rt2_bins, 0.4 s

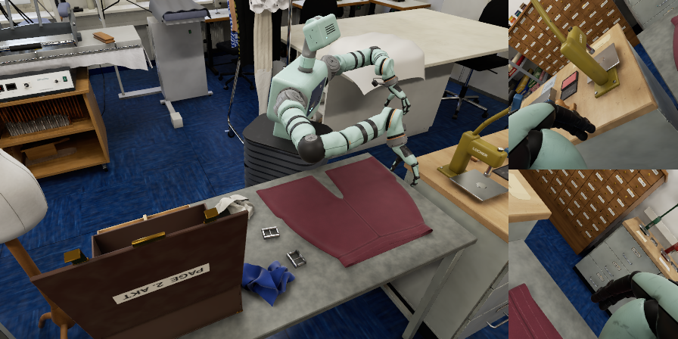R 538 -312 230, 0 0 -100, 85 -52 0, 78, tips 13 -6 104, 18 84 105, 3 85 105. L 431 185 232, 0 0 -100, -98 22 0, 78, tips 13 6 104, 18 -84 105, 4 -85 105. Base. Camera 506 -1324 935, -38 70 -61, 88 47 -2

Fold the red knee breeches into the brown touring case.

0 173 139 83 129 129 99 82 128 138 129 128 122 129 128 124 128 128 82 83 129 127 90 84 128 118 129 128 134 129 128 132 128 128 128 128
